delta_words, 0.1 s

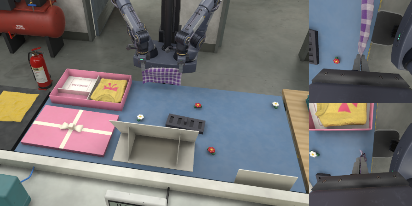R -68 1046 1425, 0 100 0, 8 0 100, 2. L 168 1041 1403, 1 100 0, 10 0 100, 2. Base. Camera 1213, 0 69 73, 100 0 0

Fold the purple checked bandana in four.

R right 2 up 2 away 20 cw 4 close 2 L right 1 up 1 away 6 cw 3 tipleft 1 close 2 B500500500
